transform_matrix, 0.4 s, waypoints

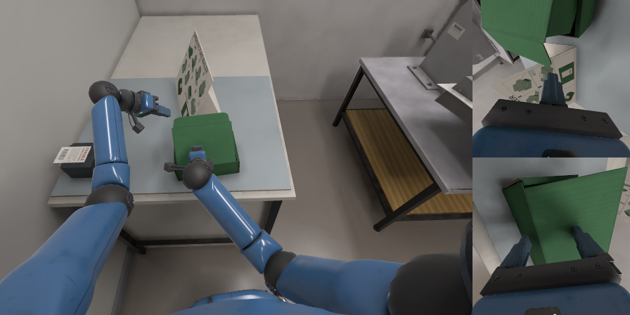R 589 61 104, 72 3 -69, 69 3 73, 85. L 753 167 198, 39 -57 -72, 28 82 -50, 0. Base. Camera 103 -8 763, 59 -7 -80, -12 -99 0
right matrix: -0.041 0.688 0.725 0.589 0.999 0.030 0.029 0.061 -0.002 0.725 -0.688 0.104; gripper: 0.085
left matrix: -0.876 0.281 0.392 0.753 0.006 0.819 -0.574 0.167 -0.482 -0.500 -0.719 0.198; gripper: 0.000
base: 0.000 0.000 0.000

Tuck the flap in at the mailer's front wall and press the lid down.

right matrix: -0.042 0.689 0.723 0.590 0.999 0.030 0.029 0.061 -0.001 0.724 -0.690 0.104
left matrix: -0.880 0.157 0.448 0.786 -0.024 0.928 -0.371 0.115 -0.474 -0.337 -0.813 0.178
